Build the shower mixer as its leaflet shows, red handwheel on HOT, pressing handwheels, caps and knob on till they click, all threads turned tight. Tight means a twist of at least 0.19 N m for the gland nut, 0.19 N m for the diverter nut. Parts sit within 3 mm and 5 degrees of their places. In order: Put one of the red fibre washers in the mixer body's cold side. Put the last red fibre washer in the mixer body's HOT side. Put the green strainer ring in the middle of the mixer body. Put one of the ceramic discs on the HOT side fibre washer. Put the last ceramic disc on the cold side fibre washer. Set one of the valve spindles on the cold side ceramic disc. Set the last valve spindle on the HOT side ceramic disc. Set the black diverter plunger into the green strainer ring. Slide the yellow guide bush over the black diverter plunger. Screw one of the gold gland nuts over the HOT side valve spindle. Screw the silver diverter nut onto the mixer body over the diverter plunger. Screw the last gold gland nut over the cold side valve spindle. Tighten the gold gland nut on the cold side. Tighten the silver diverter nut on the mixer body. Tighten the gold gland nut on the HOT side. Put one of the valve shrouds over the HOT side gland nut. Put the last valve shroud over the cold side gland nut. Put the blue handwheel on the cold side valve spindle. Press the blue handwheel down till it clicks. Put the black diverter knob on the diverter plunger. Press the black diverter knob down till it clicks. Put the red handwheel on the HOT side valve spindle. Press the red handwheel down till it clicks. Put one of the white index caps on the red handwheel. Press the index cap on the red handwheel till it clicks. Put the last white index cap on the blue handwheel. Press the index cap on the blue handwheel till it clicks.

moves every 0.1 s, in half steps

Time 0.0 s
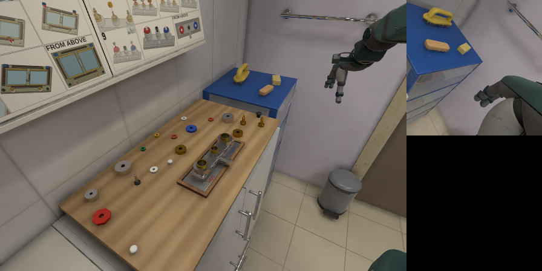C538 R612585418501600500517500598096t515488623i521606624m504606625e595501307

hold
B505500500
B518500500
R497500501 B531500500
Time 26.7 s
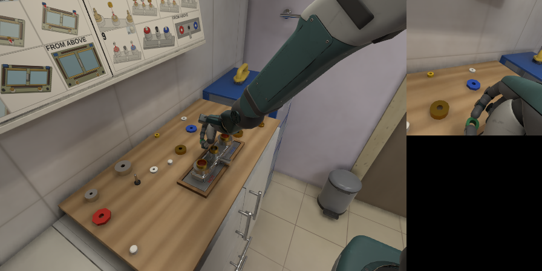C538 R500608378456590499497499600006t518532607i520560609m507545563e558496300

R570478467498510499500
R548486477498506499500
R525494489
R509498496t500504498i500494497
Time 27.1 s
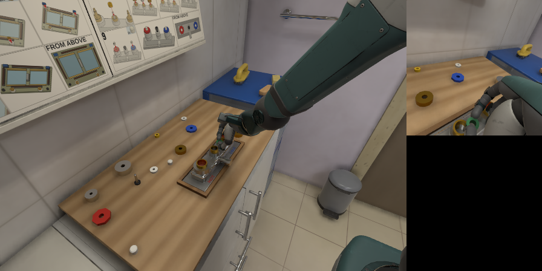C538 R511605373456590501503500600006t518532607i520560609m507545563e564493292

R500498500500500500500t500502498i499496497
Rm500499501
R497500501i500496498
R491508504m500499502
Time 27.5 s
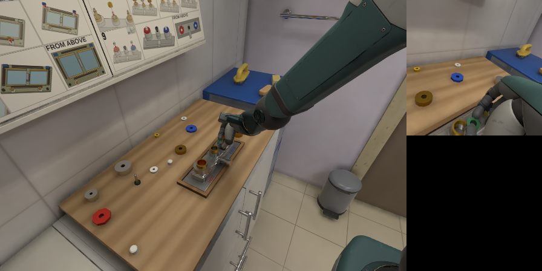C538 R511604373456590501503500600006t518532607i518560608m507544564e564493292

R483516506501500503500
R480524507500500504500
R481528505
R487524502501500503500
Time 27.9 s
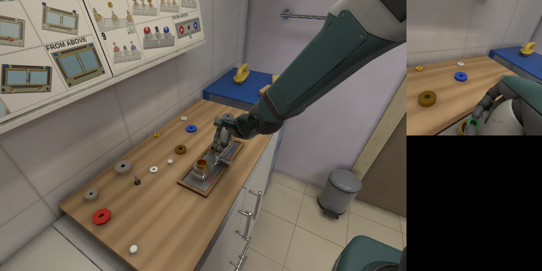C538 R507609374455589501503500600005t518532606i518561608m507544565e560495297

R495516501
R498510499
hold
hold
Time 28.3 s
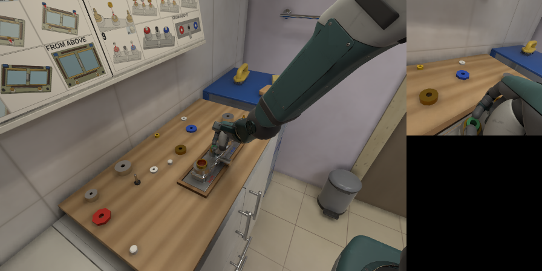C538 R506611374454589501503500600006t518532606i518561608m507544565e559495299

hold
Rt500501499i501497499
Rt500501500i500499500
Rt500498500i500502500
Rt500495500i499505500
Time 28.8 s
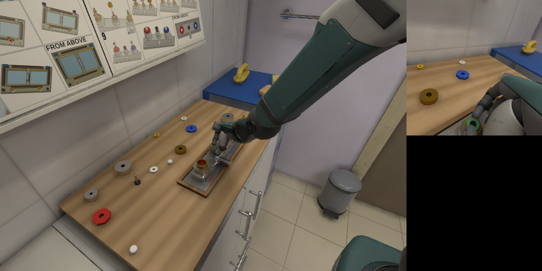C538 R506611374454589501503500600006t518532607i518561608m507544565e559495299

hold
Rt500498500
Ri500502500
Rm500499503
R496492500501498498500t499494500i499507499m500500506
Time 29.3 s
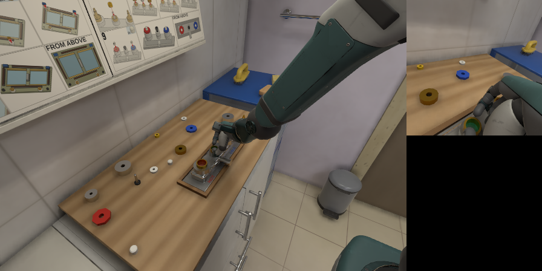C538 R506611374454589501503500600012t518528607i518566608m507543566e559495299

R490480501499496497500t499494501m500500506
R475478499500488493500t499495500m500500506
R454492499501478487500
R439506497501472482500
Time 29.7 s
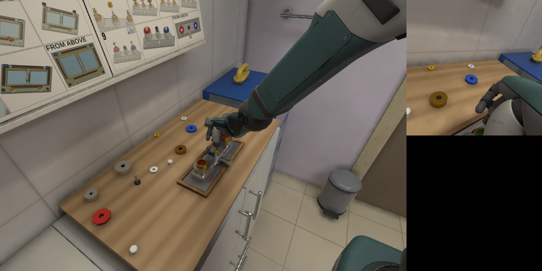C538 R502608374459591498494500600021t517522607i517572607m507543573e559495298

R431510494502468480500
R431508492504466481500m500500501
R429508491504466481500
R428510488506466482500
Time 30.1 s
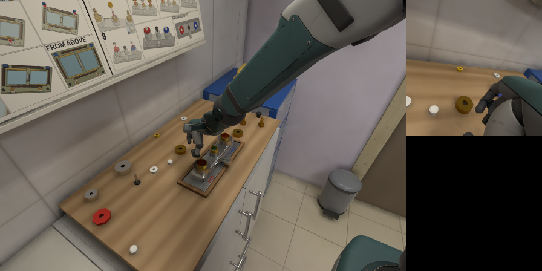C538 R487611372475596491468500595021t517522607i517572607m507543574e552498301

R430510484507466483500
R433510484507466483500
R434510482509466485500
R433510479508466486500
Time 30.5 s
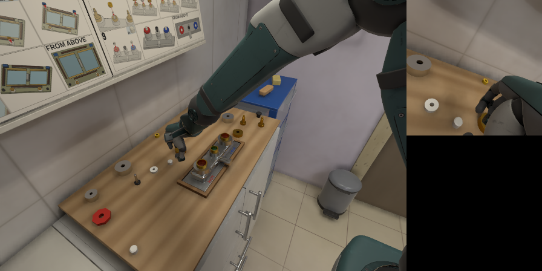C538 R476613370487599492448500586021t517522607i517572607m507543574e545502304

R434510477510466487500
R437510477510466487500
R440512476512468488500
R449518479510474492500
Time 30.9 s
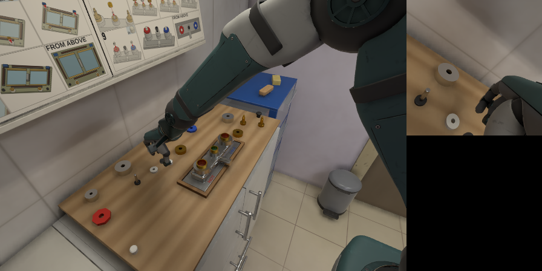C538 R462615365498600498427500569021t517522607i517572607m507543574e538506304

R469526486506482494500
R485524491504492498500
hold
hold
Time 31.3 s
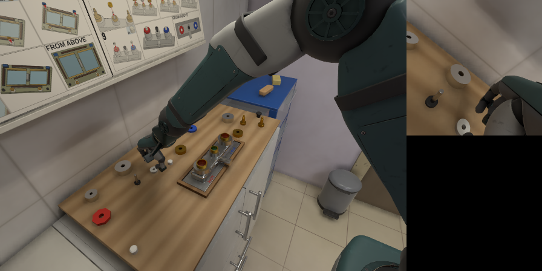C538 R459619364500600500424500565021t517522607i517572607m507543574e534508305

R498500499500500500500
hold
R497510501
R498524503
R497536505
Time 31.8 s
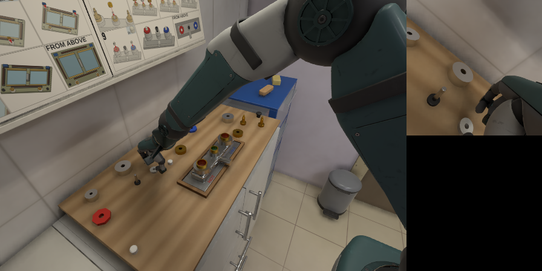C538 R459622365500600500424500565021t517522607i517572607m507543574e533509306

R498534503
R500526500
hold
hold
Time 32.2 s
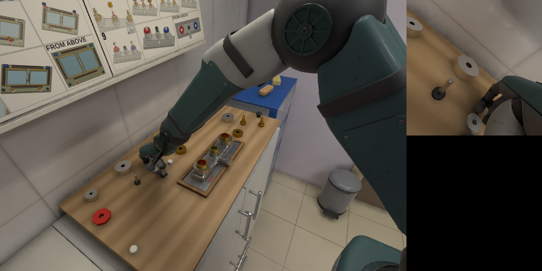C538 R459627365500600500424500565021t517522607i517572607m507543574e531512308

hold
Rt500505500i500495500
hold
hold
Ri501495500
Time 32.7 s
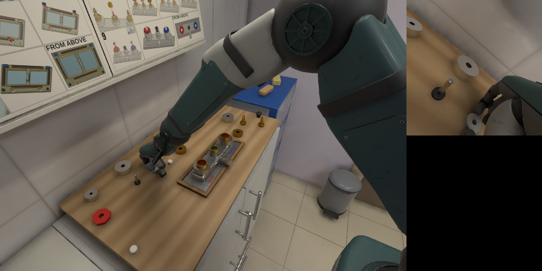C538 R459626365500600500424500565014t517526607i517568608m507543574e531512308

Ri500495500
Rt500497500i501495500
Rt500496500i501495500
Rt500501499i500499499
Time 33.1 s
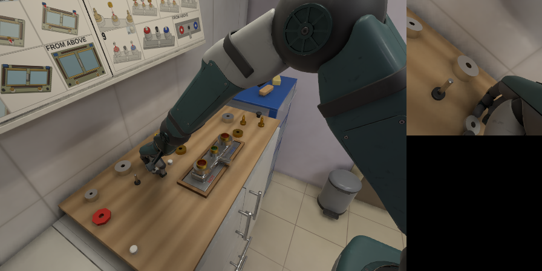C538 R459626365500600500424500565014t517524607i518562608m507543574e531512308

Rt501506498i501497498m500500497
Rt501510497i501495497
Ri501494497m500500497
Rt501508497i501491496m500500497
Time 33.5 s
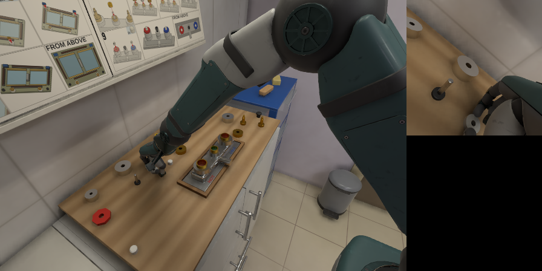C538 R459626365500600500424500565010t517528606i518563607m507543571e531512308

Rm500500497
Rt500505498i501493497m500500497
Rt500502499i501496499m500500497
R500496500i501495498m500500497
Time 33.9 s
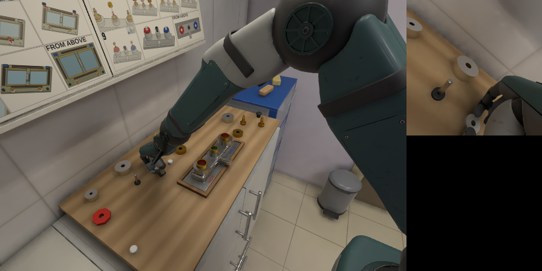C538 R459626365500600500424500565010t518528607i518563608m507543567e531512308

R503486499t500503498i501494497m500500497
R519476500500502500500i501493497m500500497
R542468495500506500500t500502498i501495498m500501498
R568462491500508500500t499502498
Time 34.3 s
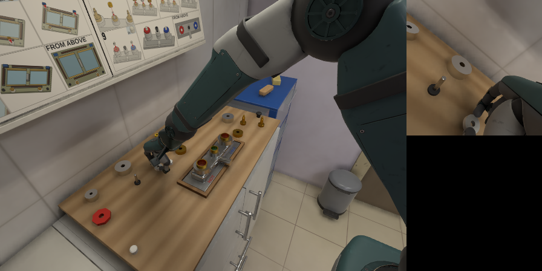C538 R465621364500600500425500567010t518528607i518563608m507544564e535508306

R586456488500510500500m500501499
R597452485500512500500i501494498
R601448483498512499500t500503498i501493497
R596450480498512499500t500504498
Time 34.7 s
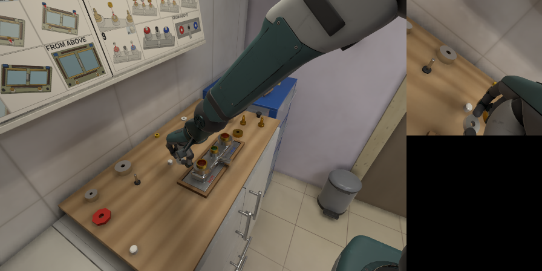C538 R484611361500600500431500572011t517528607i518563608m507545563e548498298

R590454477498512499500t500505497i501492496
R577462480500510500500t500506497i501491496
R555472486501506498500t501507496i502490495
R533484492499504497500m500500499
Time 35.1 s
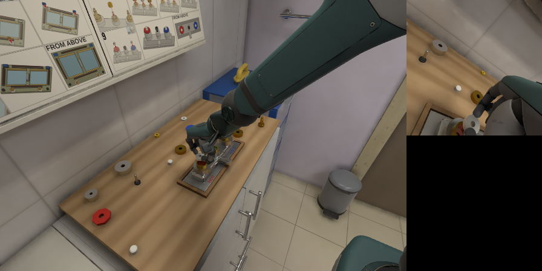C538 R496605357499600501435499576011t517528607i518563608m507545563e560492289

R514492496t500506496i501492496
Rt500503498i501494498
Rt500502498i501495498
Rm500500501
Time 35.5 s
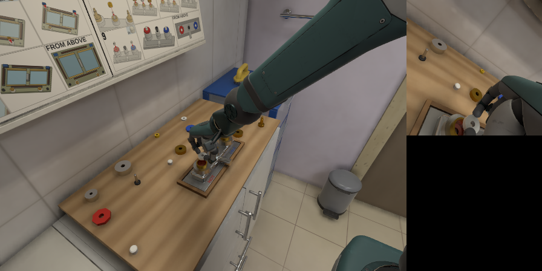C538 R498604357500600500436500577011t517528607i518563608m507545563e561492287

R499506502500502500500
R498514503499504502500
R497524505498506503500
R495530504498506503500
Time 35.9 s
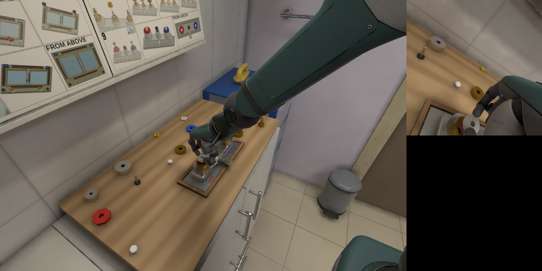C538 R498606358499600499438500578011t517528607i518563608m507545563e560492289

R496530502
R497522501499502502500
R500512500
R500506500
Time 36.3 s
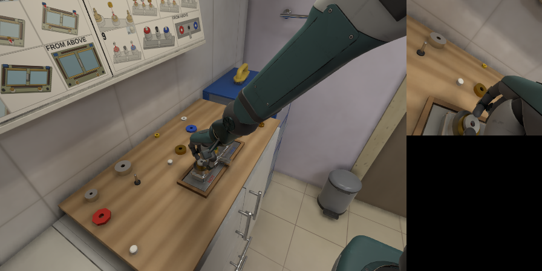C538 R497611358497600498439500580011t517528607i518563608m507545563e557494292

hold
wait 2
Rt500501499i500497499
Rt500499500i500499500
Rt500498500i500502500
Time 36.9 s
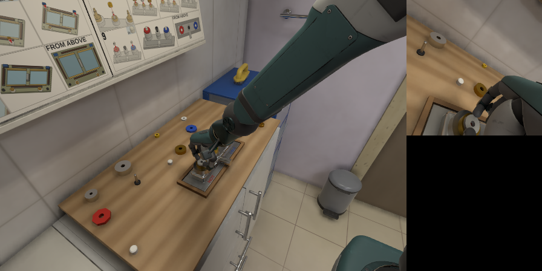C538 R497611358497600498439500580011t517528607i518563608m507545563e557494293

Rt500496500i500505500
Rt500496500
Rt500498500
hold
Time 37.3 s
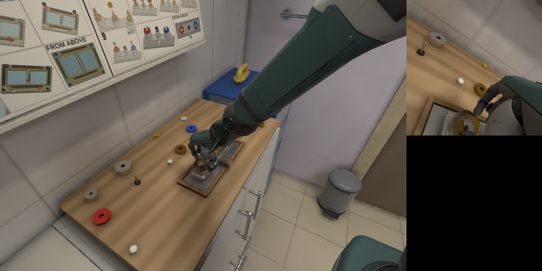C538 R497611358497600498439500580017t517524607i518568608m507545563e557494293

Ri500502500m500499504
R498492503t499497500i499504500m500500506
R494480510500502500500m500500506
R485480533499504502500m500500506
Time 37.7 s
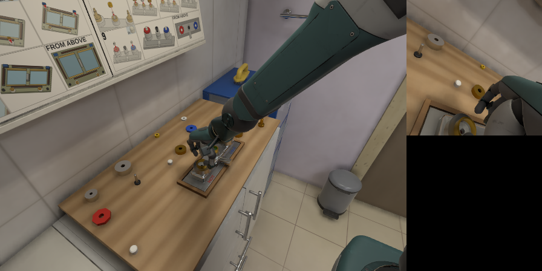C538 R497609360497600498440500580021t516522607i517572608m507544569e558494292

R474492564499508502500m500499505
R465504591496512502500t500500499
R461510605498514503500
R464510609498514503500i500500499
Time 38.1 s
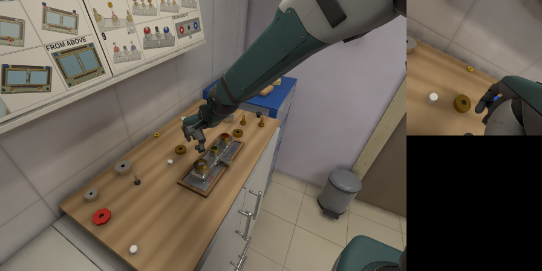C538 R489610378495600496447501585021t516521606i517572608m507543574e551499302

R465510610500514504500
R469510612500514504500m500500501
R472512614500514504500
R477510614500514504500
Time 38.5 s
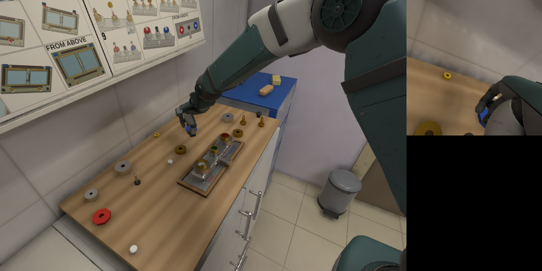C538 R483612398492600495454501589021t516521606i517572607m507543574e545509316

R479510613500514504500
R481510614501514505500
R485510616501514505500
R488510611501514505500
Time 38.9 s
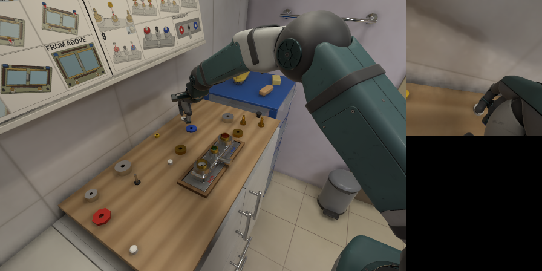C538 R479614424489599495464501593021t516521606i517572607m507543574e540524330

R492512607500514504500
R494518585500510504500
R497526552501506503500
R500524523
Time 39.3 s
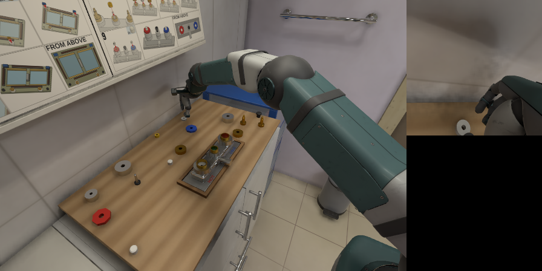C538 R477617438486599494470501595021t516521606i517572607m507543574e538542340

hold
hold
R500498500502500501500
hold
hold
